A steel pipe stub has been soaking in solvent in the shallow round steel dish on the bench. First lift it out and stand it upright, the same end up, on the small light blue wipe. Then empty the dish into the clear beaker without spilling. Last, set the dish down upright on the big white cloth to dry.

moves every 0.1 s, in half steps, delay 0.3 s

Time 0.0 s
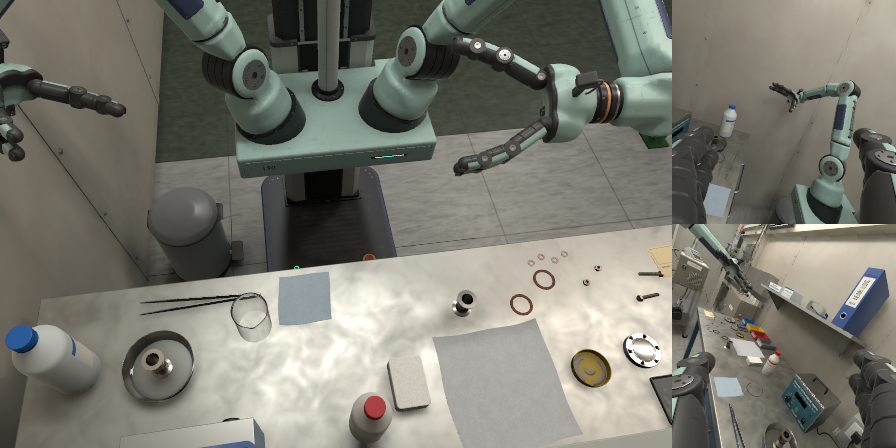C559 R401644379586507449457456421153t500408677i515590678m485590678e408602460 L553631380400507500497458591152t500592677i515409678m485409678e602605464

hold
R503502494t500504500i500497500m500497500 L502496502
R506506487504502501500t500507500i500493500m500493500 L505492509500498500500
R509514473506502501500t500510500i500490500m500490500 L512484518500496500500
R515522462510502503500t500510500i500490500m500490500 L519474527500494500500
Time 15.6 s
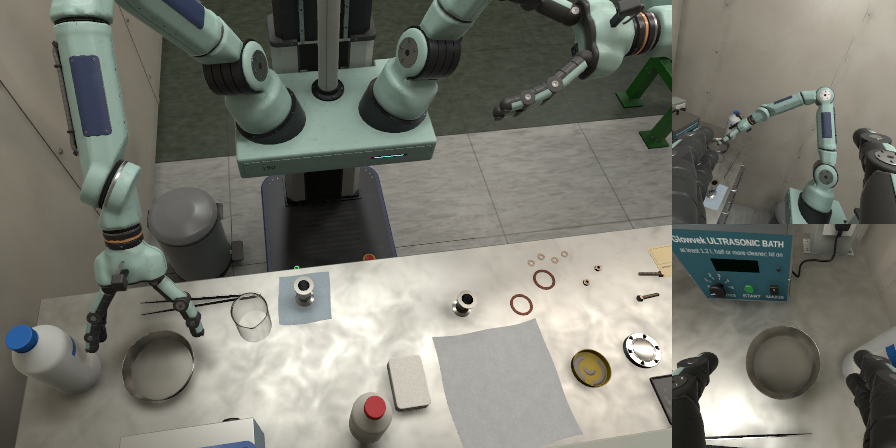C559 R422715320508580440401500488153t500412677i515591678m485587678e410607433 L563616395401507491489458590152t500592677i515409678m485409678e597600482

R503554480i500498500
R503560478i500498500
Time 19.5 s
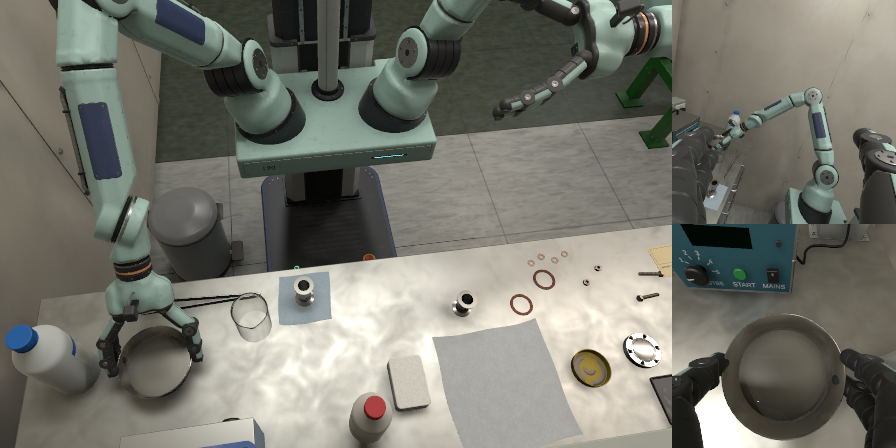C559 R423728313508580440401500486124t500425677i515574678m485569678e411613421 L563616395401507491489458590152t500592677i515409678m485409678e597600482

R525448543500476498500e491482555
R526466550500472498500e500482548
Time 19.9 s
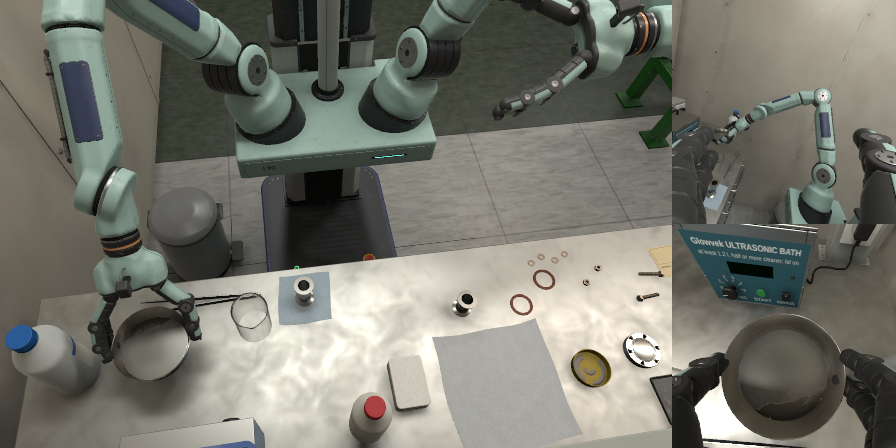C559 R425713318514580441403499476124t500425677i515574678m485569678e405609433 L563616395401507491489458590152t500592677i515409678m485409678e597600482

R529498554500472498500
R526500550500474498500
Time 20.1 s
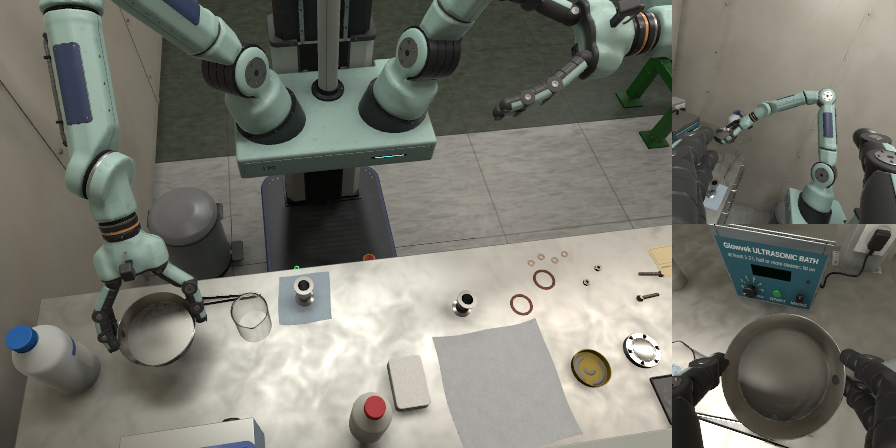C559 R428709324520580443406500466124t500425677i515574678m485569678e406607439 L563616395401507491489458590152t500592677i515409678m485409678e597600482

R521500541500478498500
R516500530502482498500
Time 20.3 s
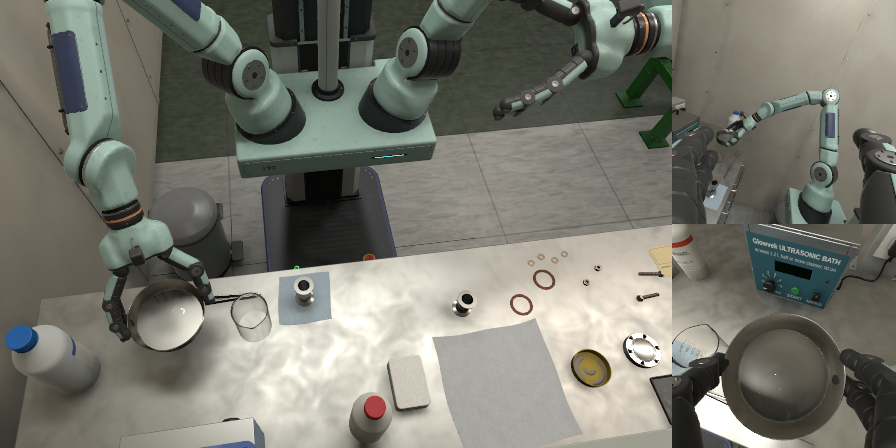C559 R431708330525580445410499457124t500425677i515574678m485569678e406606443 L563616395401507491489458590152t500592677i515409678m485409678e597600482

R510500517502486498500
R503500508500492500500
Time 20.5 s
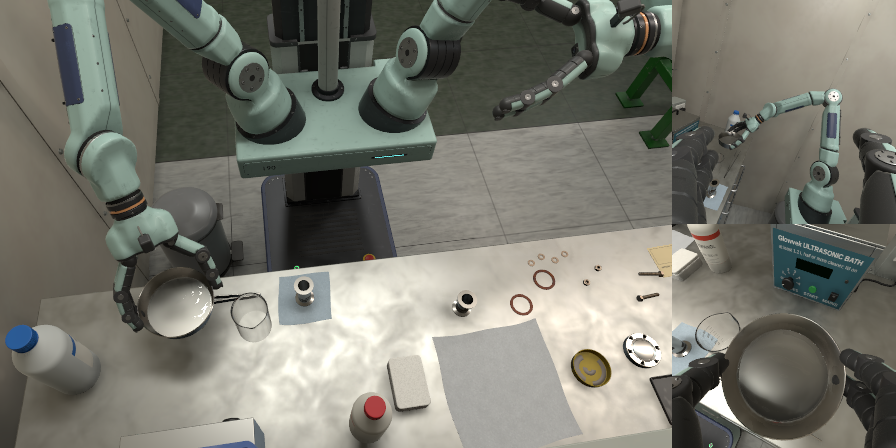C559 R434708335531580448414499448124t500425677i515574678m485569678e406605446 L563616395401507491489458590152t500592677i515409678m485409678e597600482

R501500504500496500500
hold
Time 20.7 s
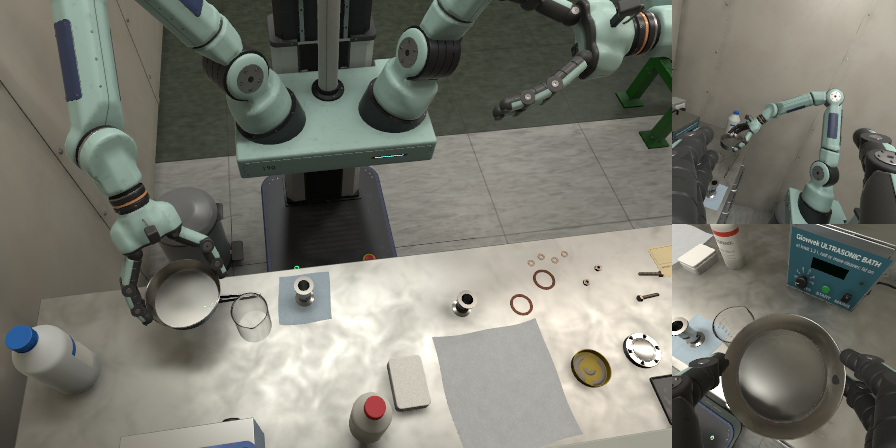C559 R436708339535580450418500442124t500425677i515574678m485569678e407604448 L563616395401507491489458590152t500592677i515409678m485409678e597600482

hold
hold
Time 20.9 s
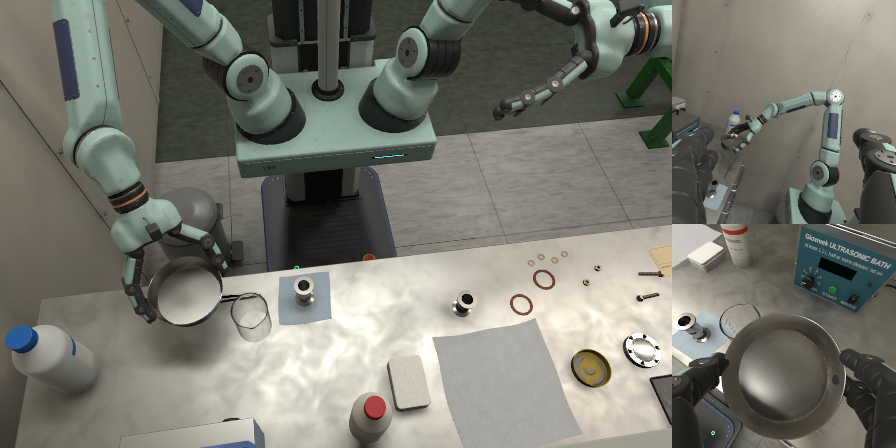C559 R437708340536580452420500440124t500425677i515574678m485569678e407604448 L563616395401507491489458590152t500592677i515409678m485409678e597600482

hold
hold
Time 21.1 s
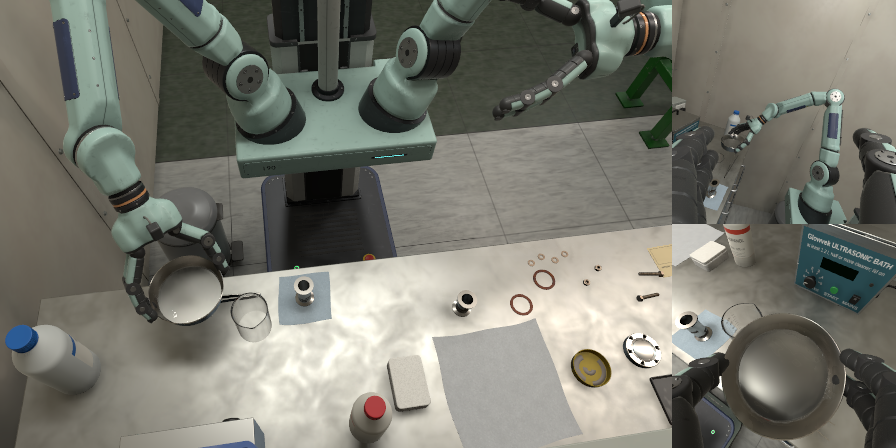C559 R437708340537580452421500439124t500425677i515574678m485569678e407604448 L563616395401507491489458590152t500592677i515409678m485409678e597600482

hold
hold
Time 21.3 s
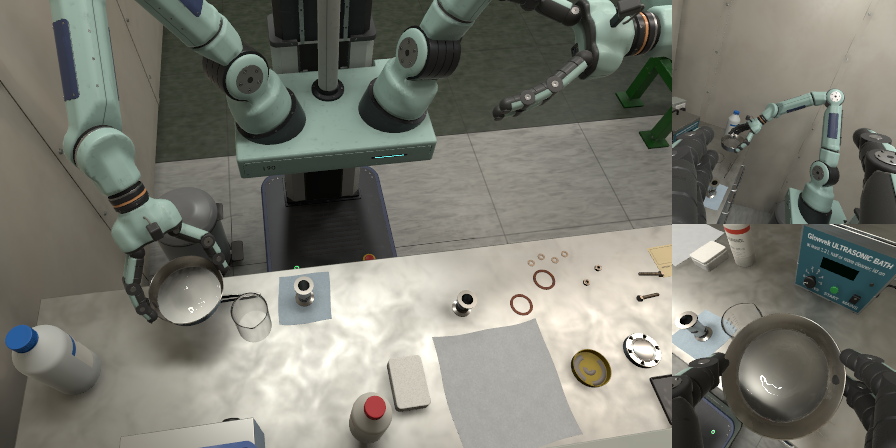C559 R437708340537580452421500439124t500425677i515574678m485569678e407604448 L563616395401507491489458590152t500592677i515409678m485409678e597600482

hold
hold
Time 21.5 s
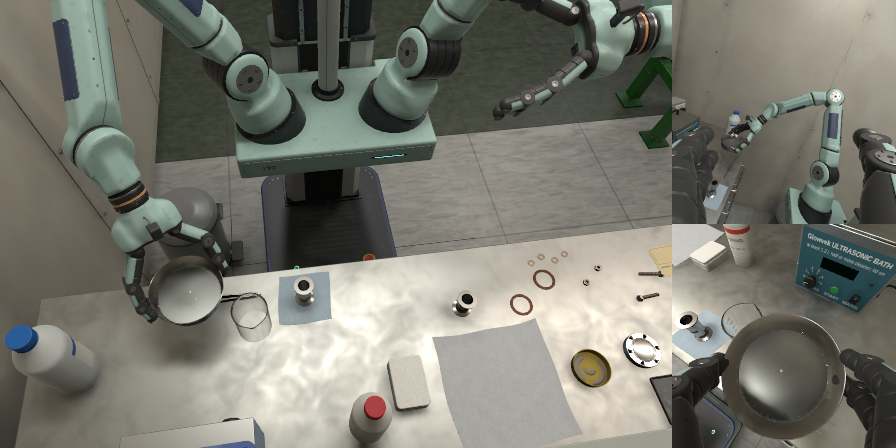C559 R437708340537580452421500439124t500425677i515574678m485569678e407604448 L563616395401507491489458590152t500592677i515409678m485409678e597600482

hold
hold
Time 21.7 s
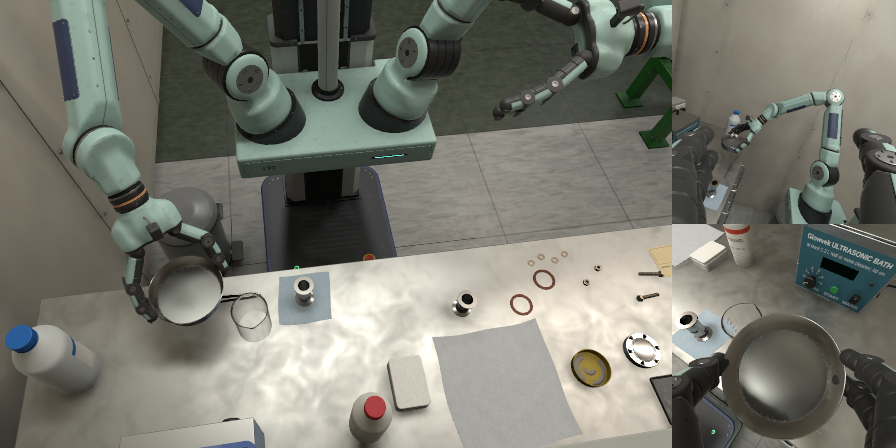C559 R437708340537580452421500439124t500425677i515574678m485569678e407604448 L563616395401507491489458590152t500592677i515409678m485409678e597600482

hold
hold
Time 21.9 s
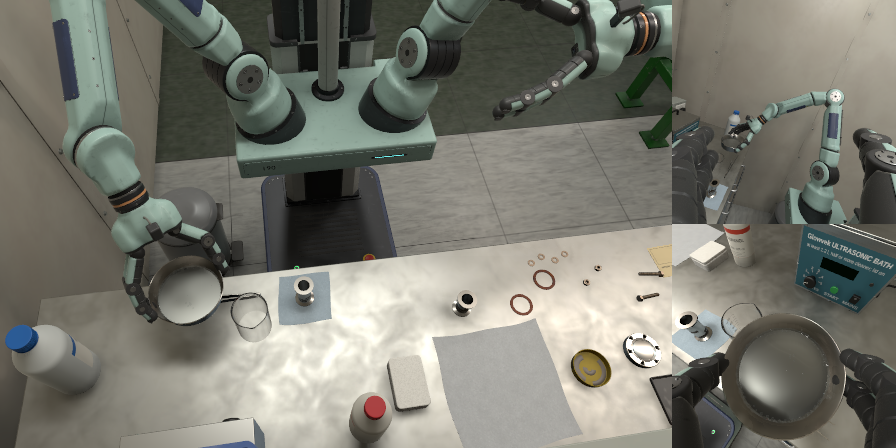C559 R437708340537580452421500439124t500425677i515574678m485569678e407604448 L563616395401507491489458590152t500592677i515409678m485409678e597600482

hold
R504498499501500504500
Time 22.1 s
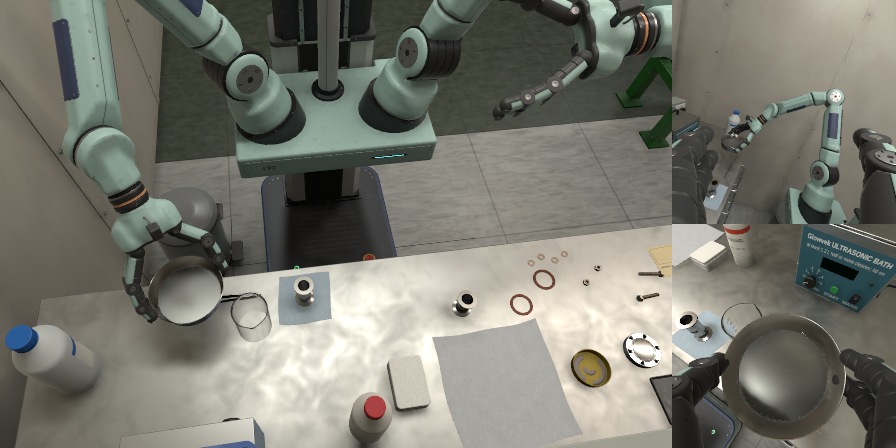C559 R437708340537580452421500439124t500425677i515574678m485569678e407604448 L563616395401507491489458590152t500592677i515409678m485409678e597600482

R510496499503500508500
R518494498502500514500
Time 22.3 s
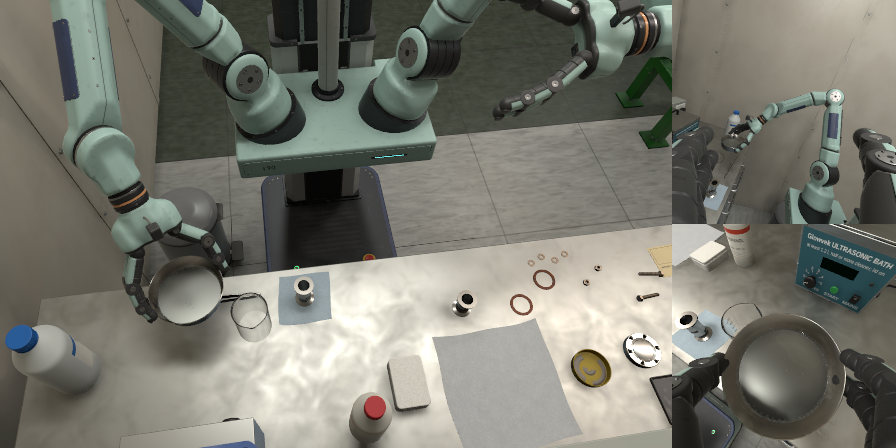C559 R437708340537580452421500439124t500425677i515574678m485569678e407604448 L563616395401507491489458590152t500592677i515409678m485409678e597600482

R525492497504500519500
R529492496503500521500
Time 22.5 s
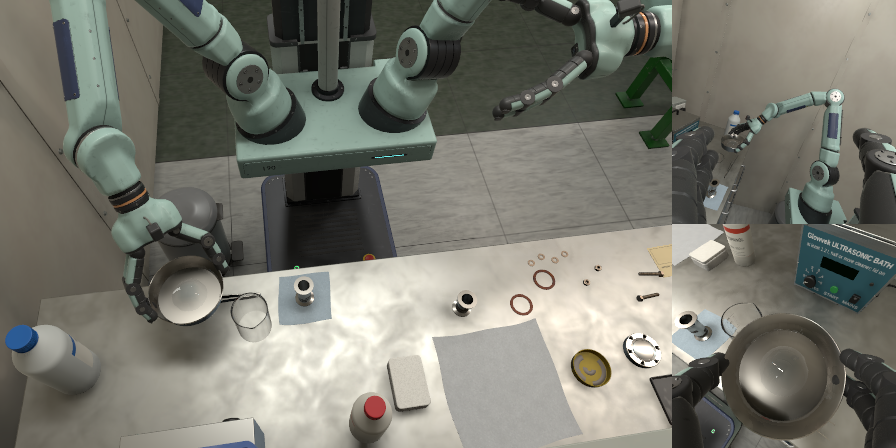C559 R437708340536580452421499439124t500425677i515574678m485569678e407604448 L563616395401507491489458590152t500592677i515409678m485409678e597600482

R527492495503500521500
R525492495505500523500
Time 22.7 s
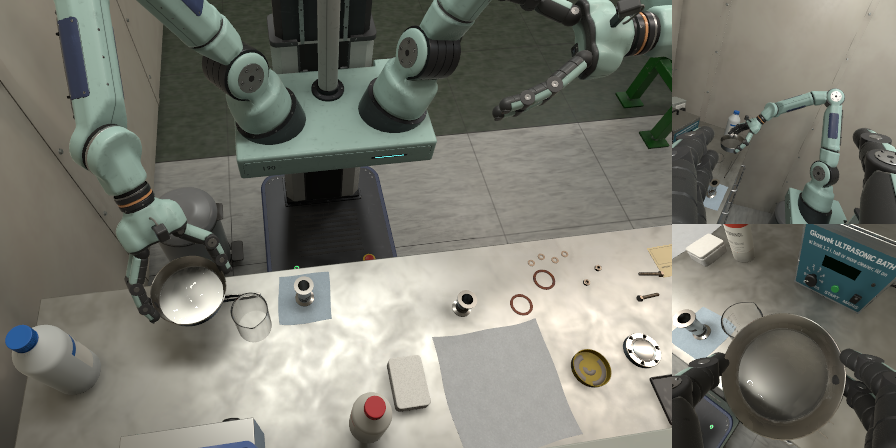C559 R439708340532582453421496439124t500425677i515574678m485569678e408603447 L563616395401507491489458590152t500592677i515409678m485409678e597600482

R527490493505500525500
R529492494505500525500
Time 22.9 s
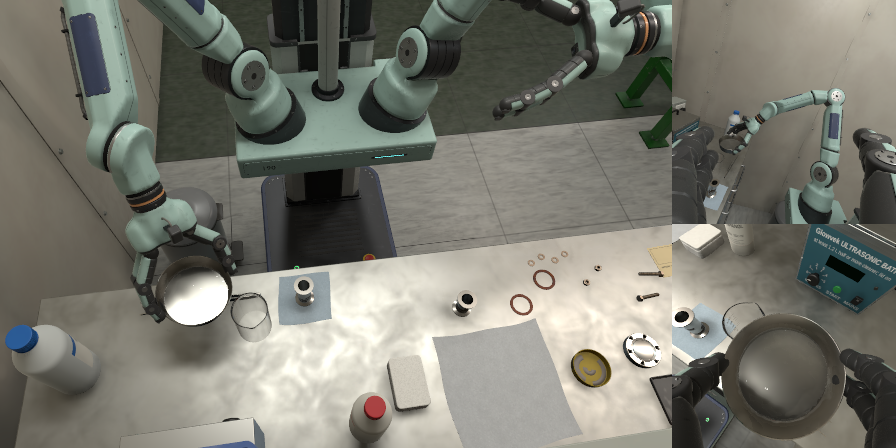C559 R442707339526585454421491439124t500425677i515574678m485569678e409603447 L563616395401507491488458590152t500592677i515409678m485409678e597600482

R529492494505500525500
R525492495503502525500
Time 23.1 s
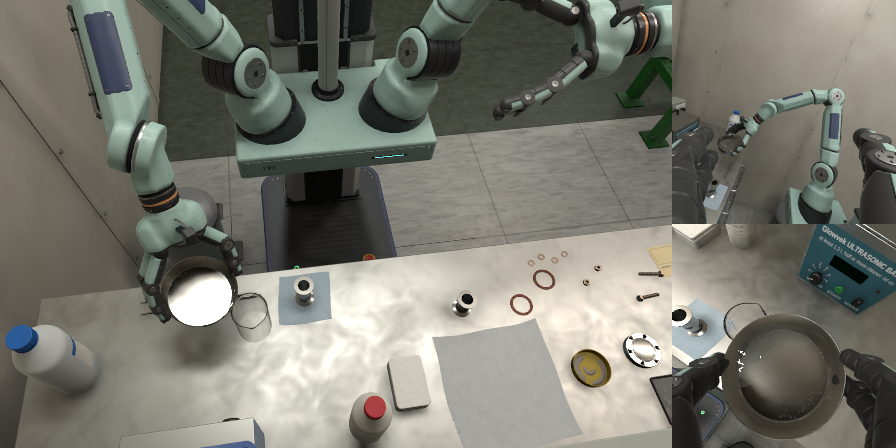C559 R445707339519588456422486438124t500425677i515574678m485569678e410603445 L563616395401507491488458590152t500592677i515409678m485409678e597600482

R521494497503502523500
R514492498503500521500
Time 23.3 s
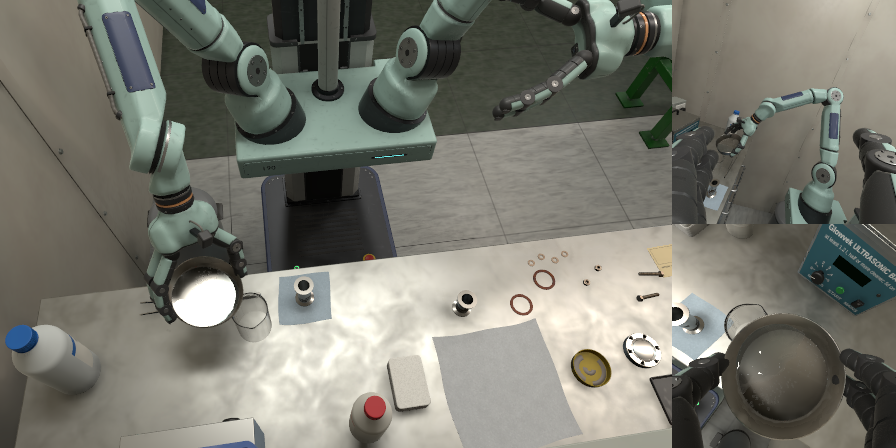C559 R448706338511590458424480438124t500425677i515574678m485569678e412603442 L563616395401507491488458590152t500592677i515409678m485409678e597600482

R510494497504500519500
R508494499502500516500
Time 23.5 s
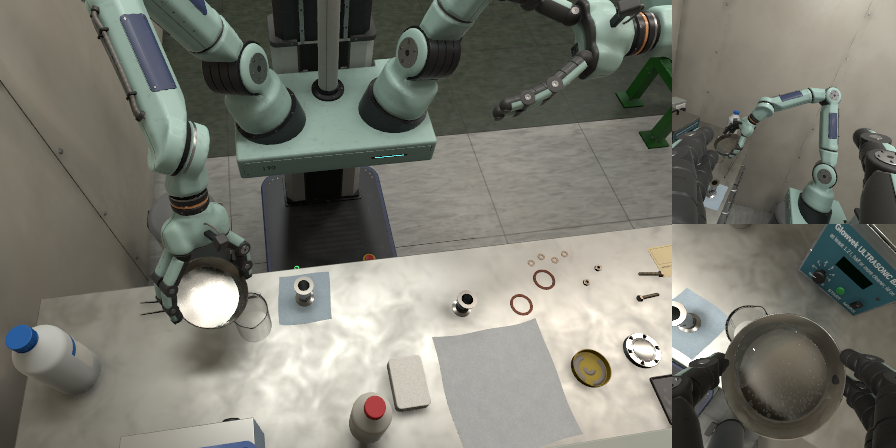C559 R450705338502591459426474438124t500425677i515574678m485569678e413604439 L563616395401507491488458590152t500592677i515409678m485409678e597600482

R508494499502500514500
R508494499502500512500
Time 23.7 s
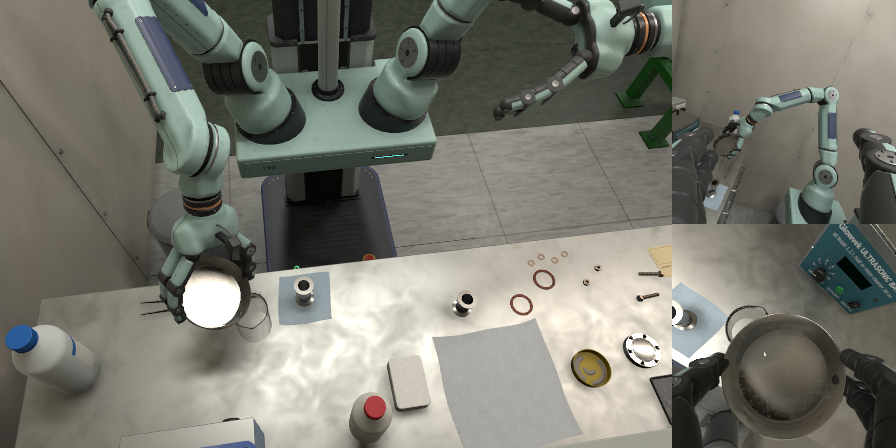C559 R452705338495592460428469438124t500425677i515574678m485569678e414604436 L563616395401507491488458590152t500592677i515409678m485409678e597600482

R506496499503500510500
R506496499503500510500
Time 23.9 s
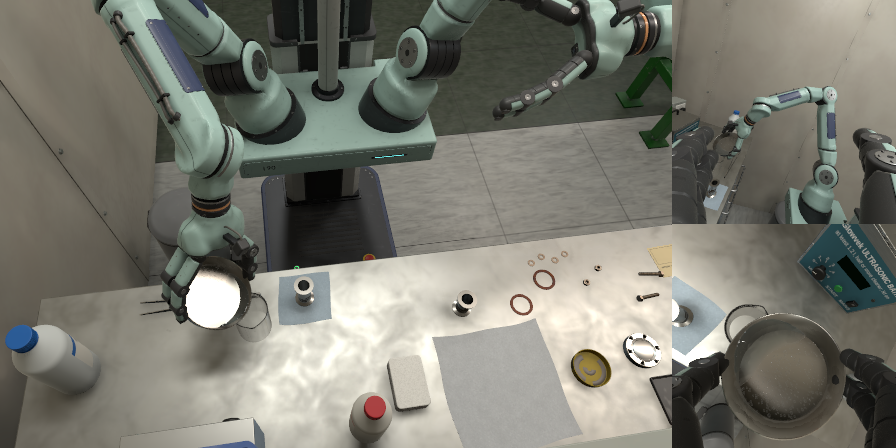C559 R452704337490591461430465438124t500425677i515574678m485569678e415605433 L563616395401507491488458590152t500592677i515409678m485409678e597600482

R506496499502500512500
R506496499502500512500i500481502
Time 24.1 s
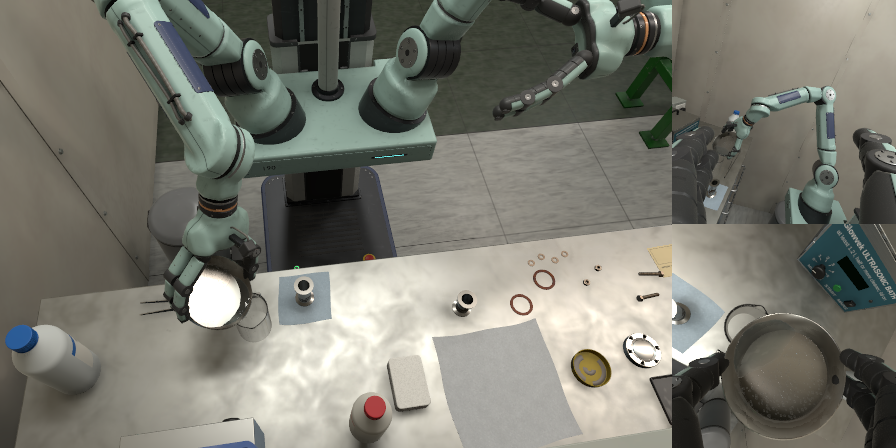C559 R453703337485591462432463437124t500425677i515574678m485569678e416605431 L563616395401507491488458590152t500592677i515409678m485409678e597600482

R508496499502500512500
R506496499500500512500
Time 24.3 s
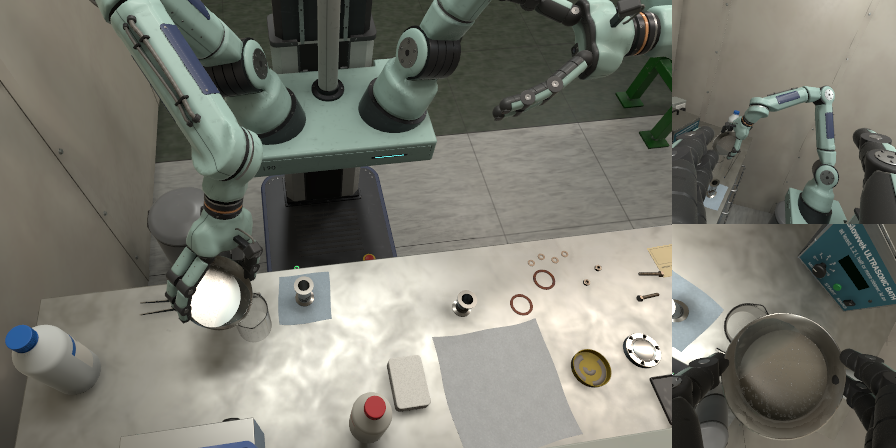C559 R454703337482591462433461437124t500425677i515574678m485569678e417606429 L563616395401507491488458590152t500592677i515409678m485409678e597600482

R506496499500500512500
R508496501503500510500
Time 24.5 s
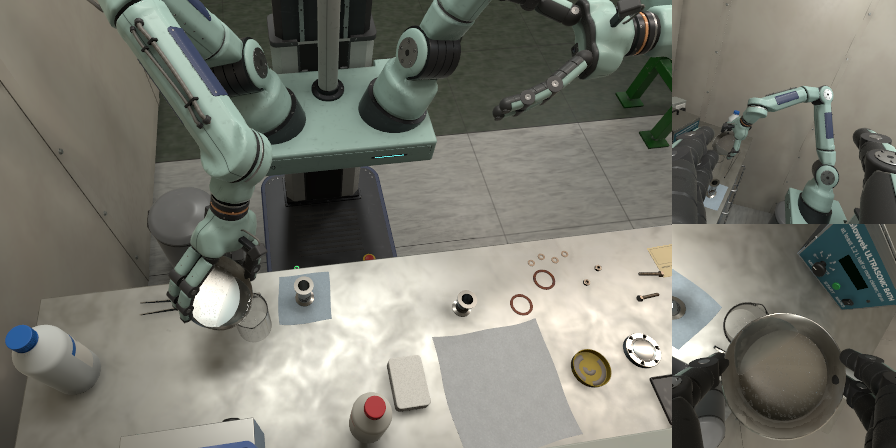C559 R454703337478590463435458436124t500425677i515574678m485569678e419606427 L563616395401507491488458590152t500592677i515409678m485409678e597600482

R506496499502500512500
R506496499502500512500
